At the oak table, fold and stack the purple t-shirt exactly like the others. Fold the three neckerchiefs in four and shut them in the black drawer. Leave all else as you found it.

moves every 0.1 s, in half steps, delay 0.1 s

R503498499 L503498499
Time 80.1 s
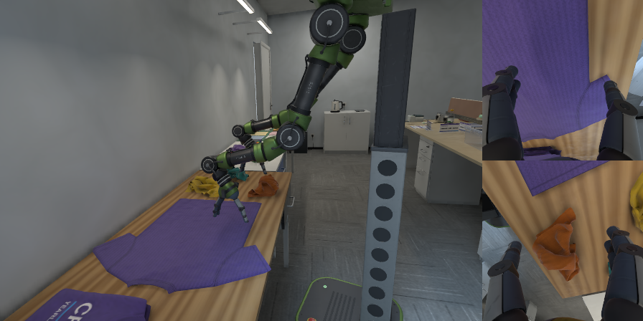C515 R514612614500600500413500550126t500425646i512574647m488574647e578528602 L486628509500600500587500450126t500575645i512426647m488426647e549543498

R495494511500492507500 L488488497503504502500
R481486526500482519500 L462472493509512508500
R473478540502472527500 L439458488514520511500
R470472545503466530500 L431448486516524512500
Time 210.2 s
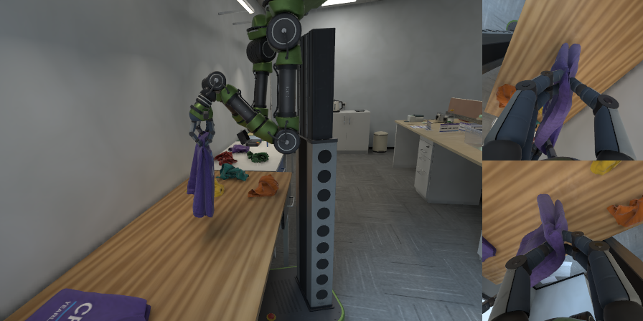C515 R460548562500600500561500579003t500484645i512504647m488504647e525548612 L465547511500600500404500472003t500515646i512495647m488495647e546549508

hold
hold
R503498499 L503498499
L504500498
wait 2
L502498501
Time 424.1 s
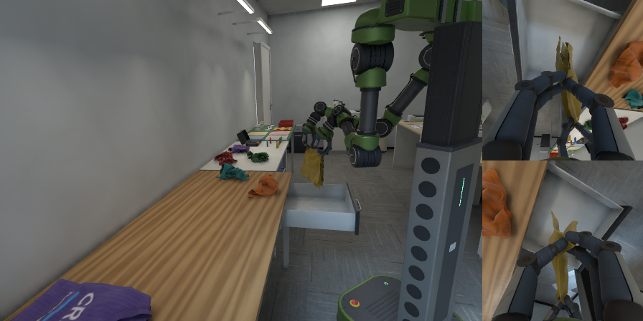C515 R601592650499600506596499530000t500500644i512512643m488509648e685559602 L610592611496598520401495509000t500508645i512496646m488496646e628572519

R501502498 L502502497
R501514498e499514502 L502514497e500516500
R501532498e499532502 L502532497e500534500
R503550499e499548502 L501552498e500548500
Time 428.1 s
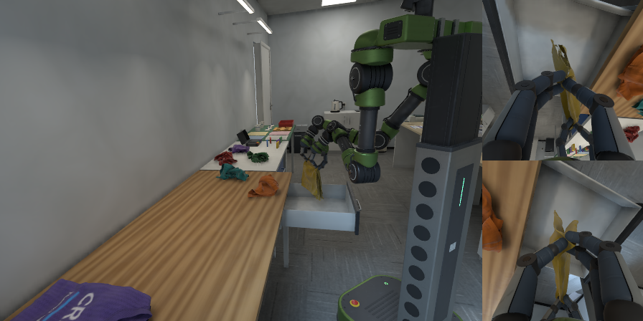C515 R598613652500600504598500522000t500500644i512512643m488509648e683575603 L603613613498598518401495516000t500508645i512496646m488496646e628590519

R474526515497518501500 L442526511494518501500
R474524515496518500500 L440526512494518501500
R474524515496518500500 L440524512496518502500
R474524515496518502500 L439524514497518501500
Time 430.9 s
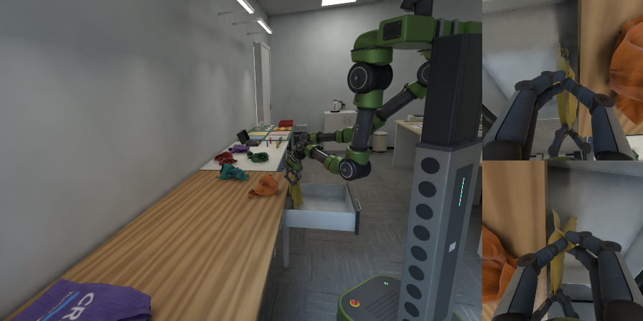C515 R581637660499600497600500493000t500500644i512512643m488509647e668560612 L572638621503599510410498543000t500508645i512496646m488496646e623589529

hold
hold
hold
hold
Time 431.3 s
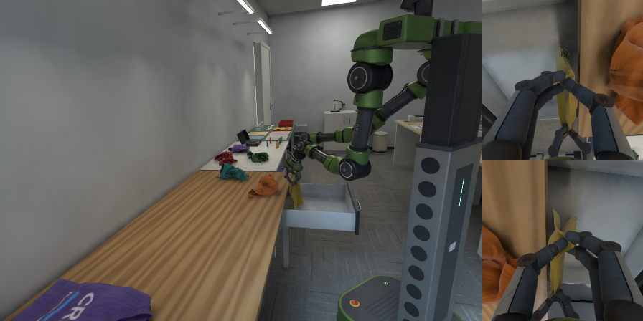C515 R581637660499600497600500493000t500500644i512512643m488509647e668560612 L572638621503599510410498543000t500508645i512496646m488496646e623589529

hold
hold
hold
R517508496501500503500 L516508493501500503500
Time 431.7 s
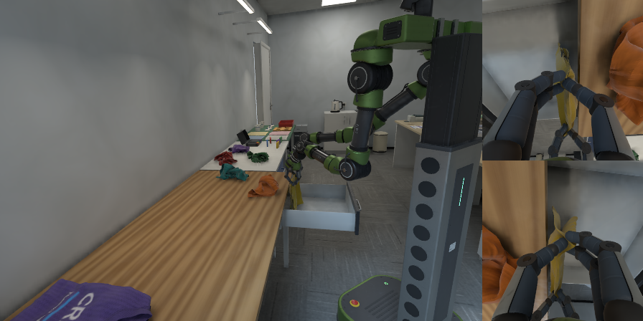C515 R581637660499600497600500493000t500500644i512512643m488509647e668560612 L572638621503599510410498543000t500508645i512496646m488496646e623589529

R529520495501500506500 L530520490501500506500
R541528490501500506500 L541528488
R544530490501500506500 L542530489501500506500
R544530490501500506500 L545532488500500507500
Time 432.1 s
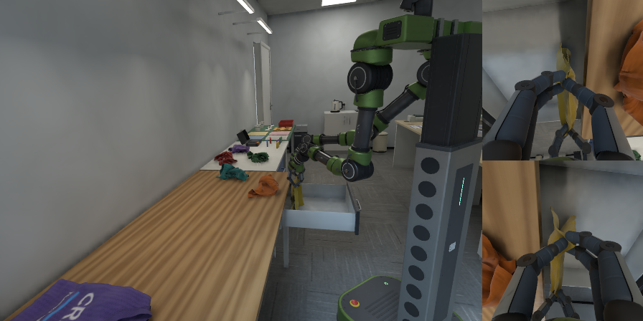C515 R586641659497600497600503493000t500500644i512512643m488509648e674567609 L577642620500599511410495543000t500508645i512496646m488496646e625589526

R546532491501500506500 L544532490500500507500
R546536491503500507500 L545536488500500507500
R547538489503500507500 L545538488503500507500
R548540487503500507500 L546542486503500507500
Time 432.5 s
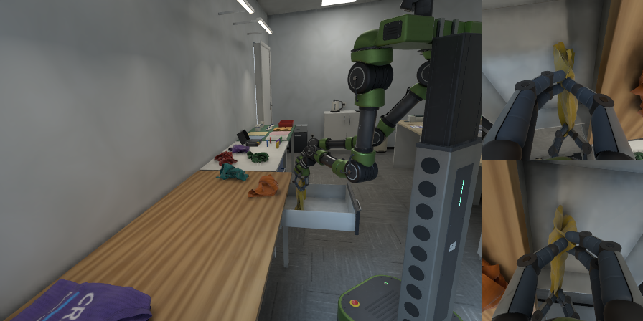C515 R593648657493600498600507494000t500500644i512512643m488509648e682573605 L584648618496599511410491543000t500508645i512496646m488496646e627590521

R550542488501500506500 L546542486503500507500
R549542490500500507500 L548542487501502506500
R549542490500500507500 L548542487501502506500
R547542489503500507500 L546542486501500506500
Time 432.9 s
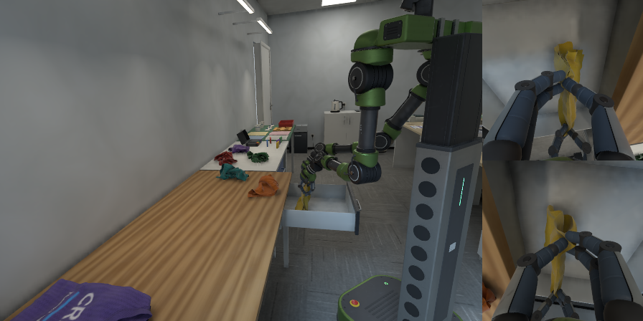C515 R601655655489599499599511494000t500500644i512512643m488509648e689578601 L592655616493599513411488543000t500508645i512496646m488496646e628590517

R547542489503500507500 L546544486501500506500
R547542489503500507500 L546542486500500507500
R547542489501500506500 L546544486500500507500
R547542489501500506500 L548542487503500507500
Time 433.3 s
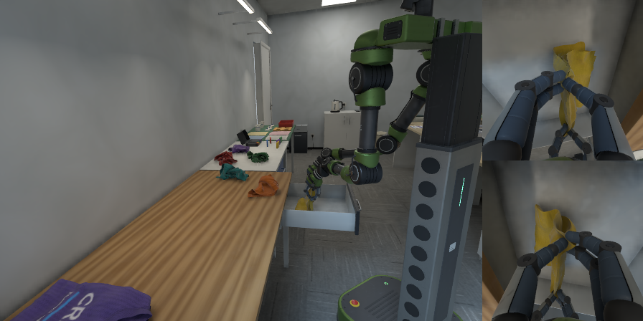C515 R609662653486599500599514494000t500500643i512512643m488509648e696582598 L599662614489598513411484543000t500508645i512496646m488496646e628590516

R547542489501500506500 L548544487503500507500
R547542489503502507500 L547544485501500506500
R547542489502502508500 L546544486501500506500
R547540489 L546542486501500506500
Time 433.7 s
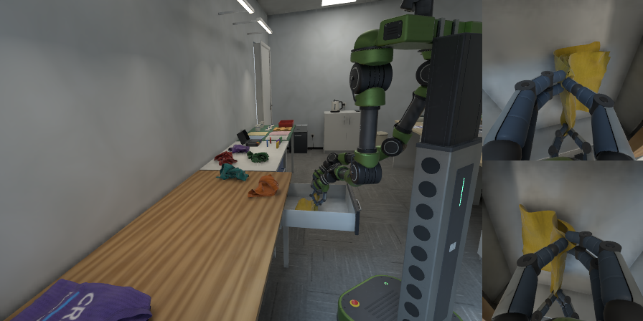C515 R616669652482598501598518494000t500500643i512512643m488509648e701584594 L607670613485598514412480543000t500508645i512496646m488496646e628590515

R547542489501500506500 L546542486501500506500
R545542488503500507500 L546542486501500506500
R548542487503500507500 L546544486501500506500
R547542489503500507500 L546542486500500507500
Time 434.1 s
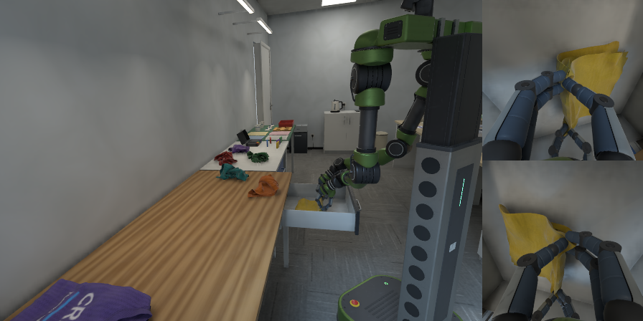C515 R624677650478598502597522494000t500500643i512512643m488509648e706586592 L614677611482597515413477543000t500508645i512496646m488496646e628590517

R544540490501500506500 L543540487501500506500
R530528493i500494498 L532528490501500506500
R517514496501500503500
hold
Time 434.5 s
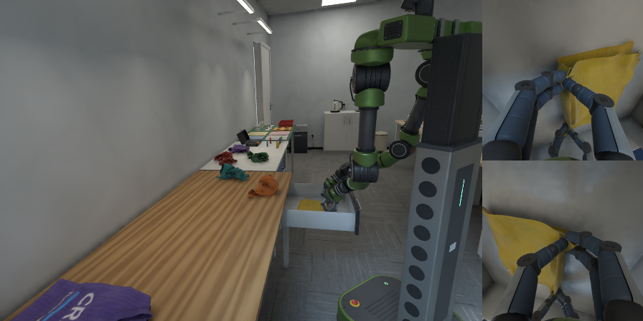C515 R629682648476597502597524494000t500500643i512512643m488509648e708587590 L620682609478596516413473543000t500508645i512496646m488496646e629590521

hold
hold
hold
hold
R507504497501500503500 L508506495
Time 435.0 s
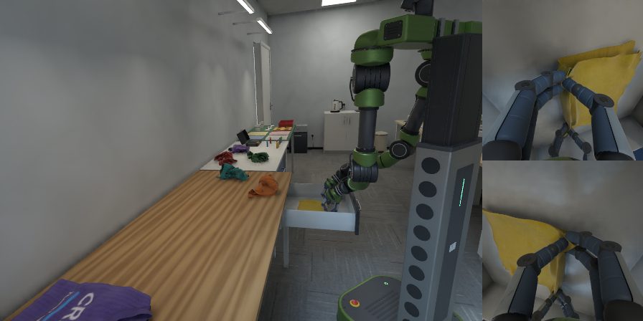C515 R630682648475597502597525495000t500500643i512512643m488509648e708587590 L620682609478596516413473542000t500508645i512496646m488496646e629590521

R515510495501502506500 L513512494500500504500
R521516492502502508500 L519518493501500506500
R520516494 L520518491502500508500
R515512495501500506500 L514512492
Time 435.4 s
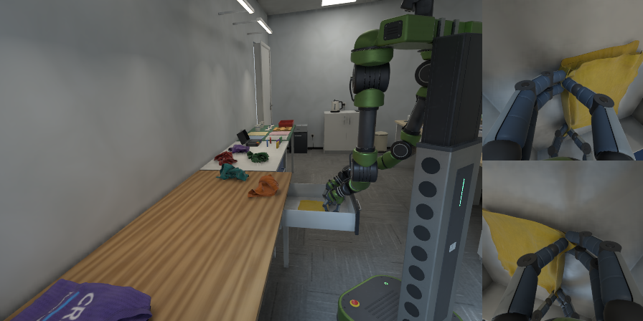C515 R632684647472596503596528494000t500500643i512512643m488509648e710587589 L623685609476596517414471542000t500508645i512496646m488496646e629590523

hold
hold
hold
hold
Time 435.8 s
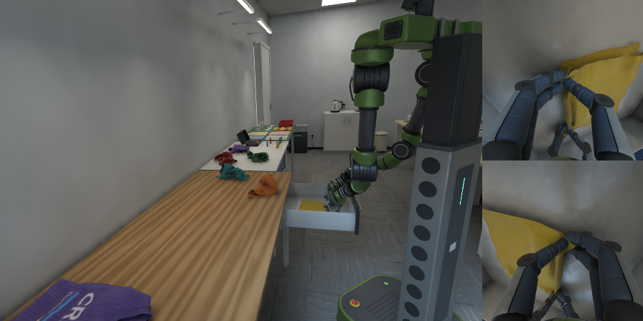C515 R633685647471595503595530494000t500500643i512512643m488509648e711587589 L623685608474595517415469542000t500508645i512496646m488496646e630590523

R504500498t500516490i500495498m500480490 L505502496t500481489i500513493m500514492
R507498497t500501497i500501501m500493495 L508502495t500494496i500501498m500502497
R509498496t500485501i500507503m500507498 L510502495t500509500i500488500m500488500
R511498497t500482502i500509503m500512499 L512500496t500514501i500484501m500483501
R509498496t500478503i500509503m500513500 L511498497t500516502i500484501m500483501
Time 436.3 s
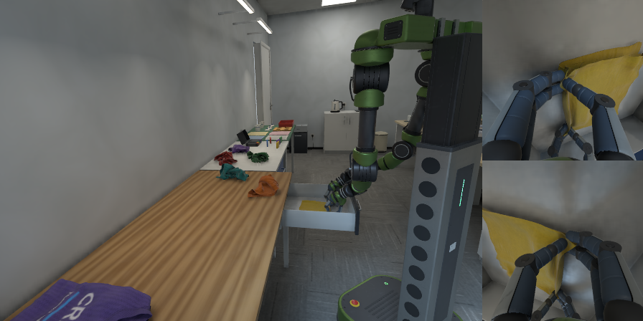C515 R634685647471596504595530494004t500493643i512516645m488511646e712588588 L625686608474595517415469542004t500511644i512490645m488491645e630590523

R509498496t500488502i500504501m500508501 L511498497t500508501i500491501m500491501
R509496496 L511498497
R512498496501500498500t500499500 L512498496498500499500
R515498495500500496500 L514498497498500496500i500497501
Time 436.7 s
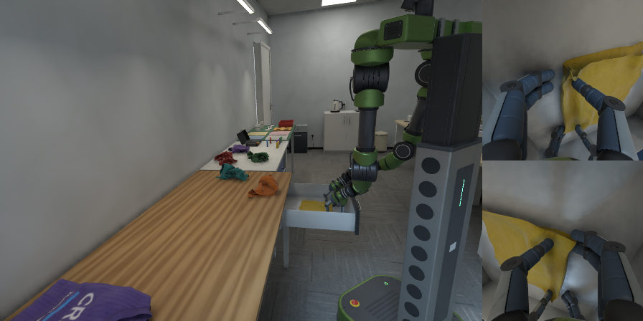C515 R636685647471596503595529494027t500477646i512521647m488521647e713588587 L626685607474595517415469542026t500523645i512480646m488479646e630590524

R518498494500500493500t500501500 L517498496497500493500
R519496493498500492500 L519498496498500492500
R520496494498500492500 L520498494499500490500
R519496496498500492500 L520496494499500490500
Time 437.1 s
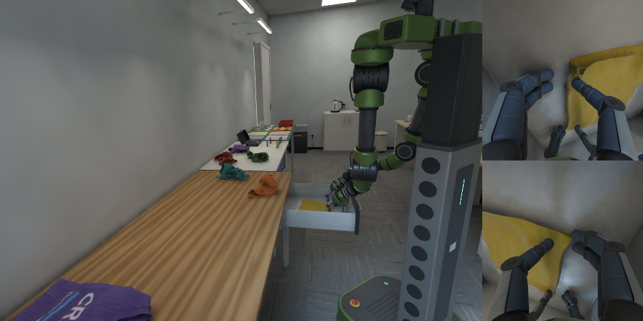C515 R639685646474597503596526494026t500478646i512521647m488521647e714588585 L629685607478596515414473543027t500523645i512478647m488478647e630590523

R519496496498500492500 L520496494499500490500
Li500501500
R508498495499500494500
hold
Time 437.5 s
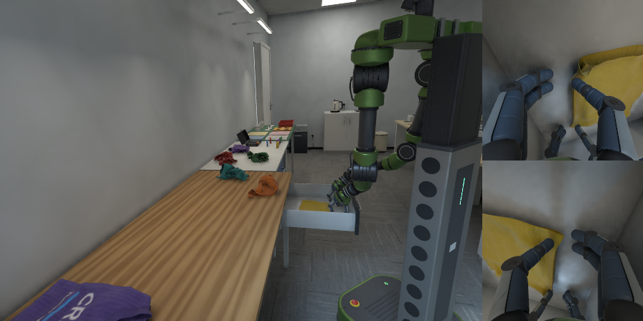C515 R642684645478598502597522494026t500478646i512521647m488521647e715589584 L632685606483597515412478543027t500523645i512478647m488478647e630590522

hold
hold
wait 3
R498498499
hold
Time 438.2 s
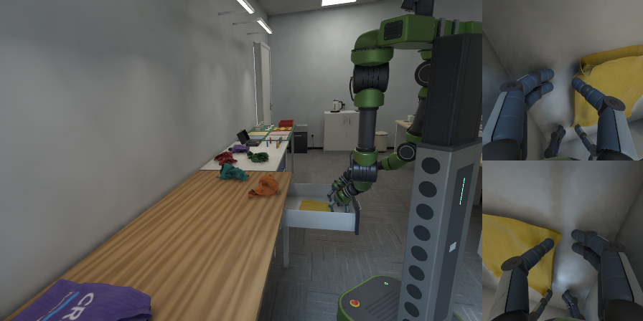C515 R642684645480598502598520494026t500478646i512521647m488521647e715589584 L632685606483597515412478543027t500523645i512479647m488478647e629590522

hold
hold
R497478501499500497500t500496500i500503500m500504500 L498476496499500497500t500504500i500496500m500496500
R498454503499500494500t500494500i500506500m500506500 L496452495498500492500t500506500i500494500m500494500
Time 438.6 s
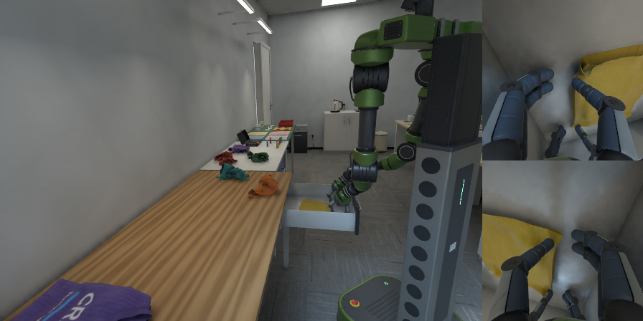C515 R642684645480598502598520494028t500477646i512522647m488522647e715589584 L632684606483597515412478543028t500523645i512478647m488478647e629590521

R496436502498500492500i500505500 L493434496497500489500t500505500m500495500
R494432501496500491500 L489430498497500489500
R482430503496500491500 L477428502498500492500
R467426508496498491500 L467426508498500492500
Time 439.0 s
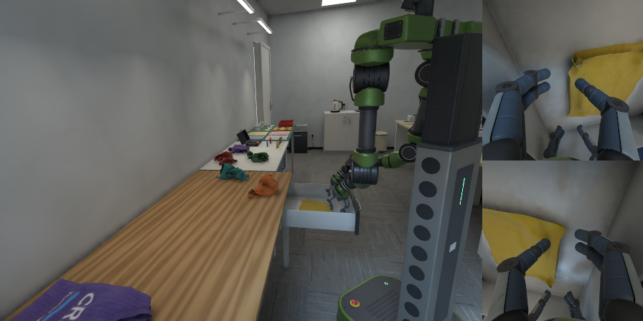C515 R640673646485599500599515493038t500472646i512527647m488527647e716589582 L631673606489599513411485543038t500528645i512473647m488473647e627590514

R456424510499498490500 L458424511498500492500
R453422511499500490500 L453424511498500492500
R451422510498500492500 L451424510498500492500
R453422511496500491500 L453422511498500492500
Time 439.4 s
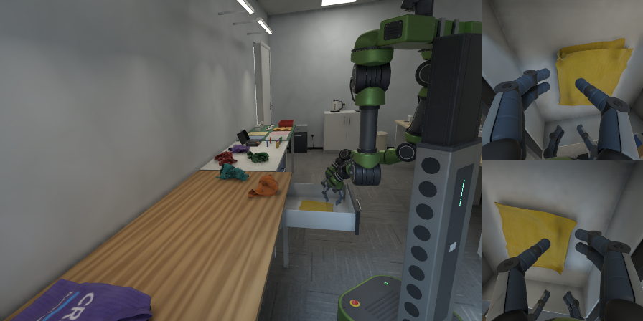C515 R633660648491600499599509494038t500472646i512527647m488527647e713588585 L623660608495599512410490543038t500528645i512473647m488473647e626590510

R453422511496500491500 L454422509498500492500
R453422511498500492500 L453424511498500492500
R453422508498500492500 L451424510498500492500
R457428509498500492500 L454428509498500492500
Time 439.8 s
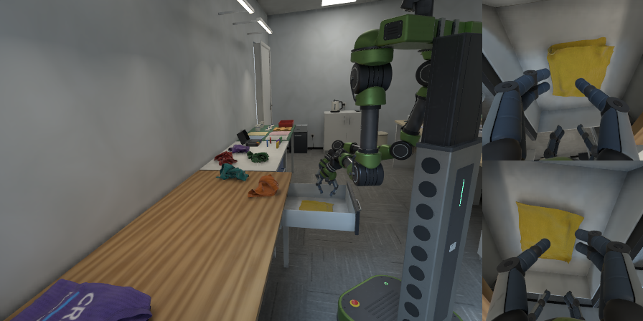C515 R625647650496600497600504494038t500472646i512527647m488527647e706587590 L615647610500599510410496543038t500528645i512473647m488473647e628589510

R469448504 L468448506
R485472502 L485472502
hold
hold
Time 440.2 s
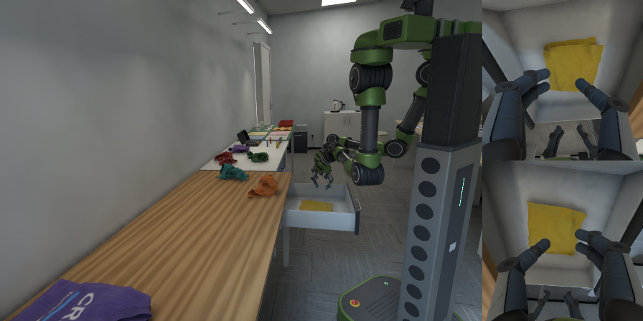C515 R621640651498600497600501494038t500472646i512527647m488527647e703585592 L611640611503599510410498544038t500528645i512473647m488473647e628590511

hold
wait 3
R503500499 L502500501
hold
hold
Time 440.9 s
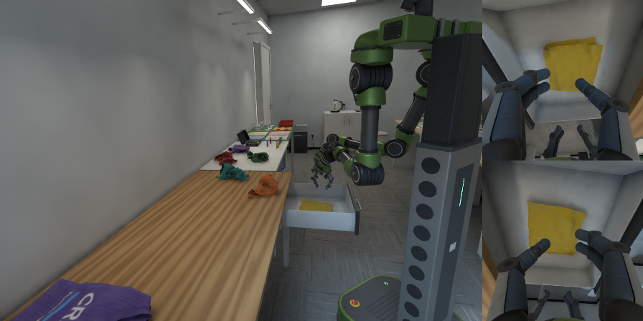C515 R621640651498600497600502494038t500472646i512527647m488527647e703585592 L611640611503599510410498544038t500528645i512473647m488473647e628590512

hold
R526490511505496503500 L512494507503494499500
R551480524511492505500 L520488517506488499500
R572472533515490510500 L527484524507484497500
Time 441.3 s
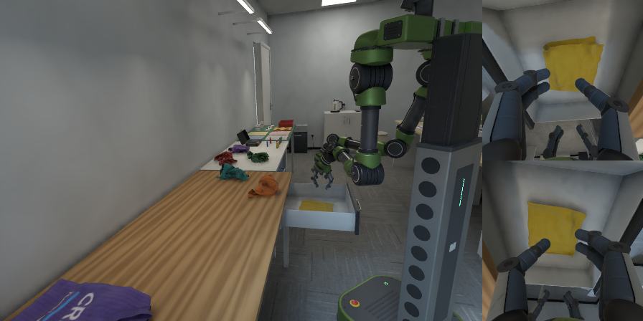C515 R623640652498600498600502495038t500472646i512527647m488527647e705586591 L612640612503599511409498542038t500528645i512473647m488473647e628590513

R578470534515488510500 L529484525507482497500
R579470535515488510500 L531484526507482497500
R577470536516488508500 L530484528507480497500
R577472536518488509500 L528484527508480495500
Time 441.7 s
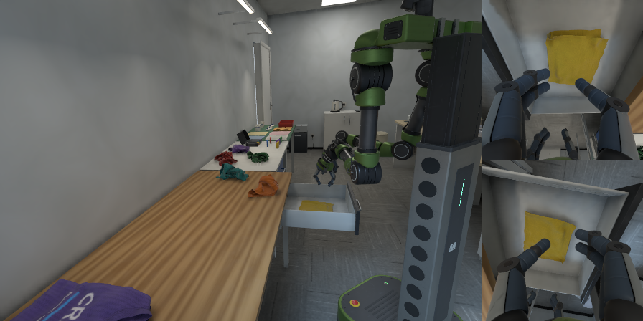C515 R636635658492599507600508502038t500472646i512527647m488527647e713588587 L617637617503599515405498532038t500528645i512473647m488473647e628590517

R577470536517488511500 L528484527508482495500
R577470536517488511500 L528484527509482496500
R577470536515488510500 L528484527508482498500
R577472536516488508500 L528484527507482497500
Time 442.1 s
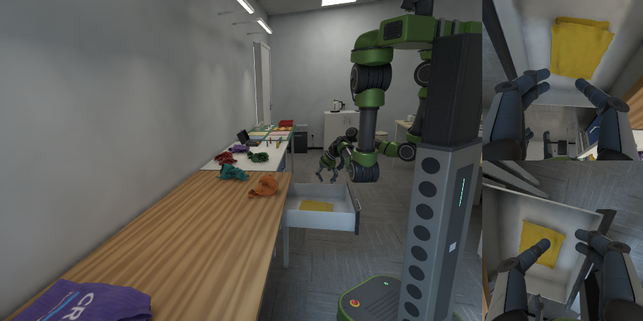C515 R649630665485598516599514510038t500472646i512527647m488527647e718589583 L621635622503598520402499521038t500528645i512473647m488473647e628590522

R577472536516488508500 L528484527507482497500
R577472536518488509500 L528484527507482497500
R577470536517488511500 L529484525507482497500
R577470536515488510500 L529482525508482495500
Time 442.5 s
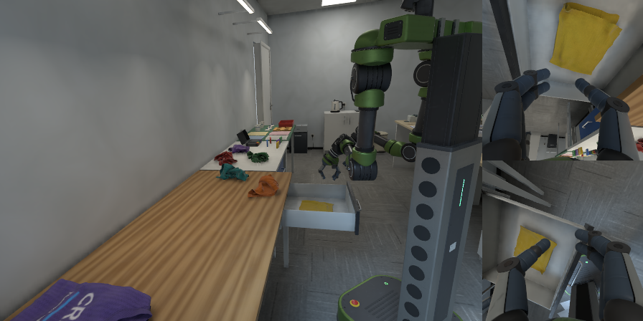C515 R661625672478594524597518519038t500472646i512527647m488527647e721589581 L626632627502597524401500510038t500528645i512473647m488473647e629589527

R577472536515490510500 L528484527509482496500
R577472536516490508500 L528484527509482496500
R575472535518488509500 L528484527507480497500
R575470535518488509500 L528484527507482497500
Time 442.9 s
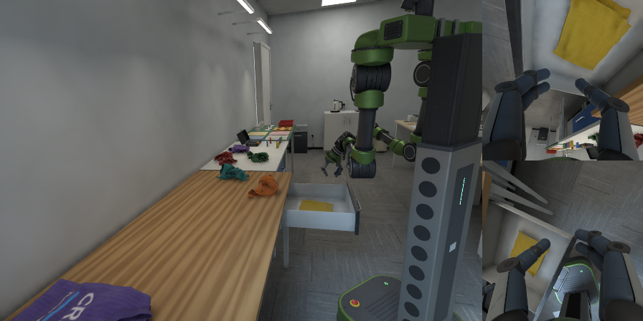C515 R674620678471590531594521527038t500472646i512527647m488527647e722589582 L631630631501596529400501500038t500528645i512473647m488473647e631589532

R577470536515488510500 L528484527507482497500
R577470536515488510500 L528484527507482497500
R577470536516488508500 L529482525508482495500
R575472535518488509500 L529484525508482495500
